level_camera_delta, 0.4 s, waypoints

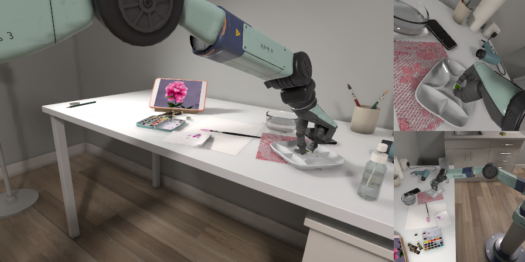R 310 249 609, 0 100 0, 94 0 33, 3, tips 15 35 124, 16 60 125, 6 45 63, -11 42 56, -22 42 51. Camera 1019, 1 33 95, 100 -4 0

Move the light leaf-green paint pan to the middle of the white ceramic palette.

R500513500500500500497t502511497i502490497m500500500r500500500l501499500
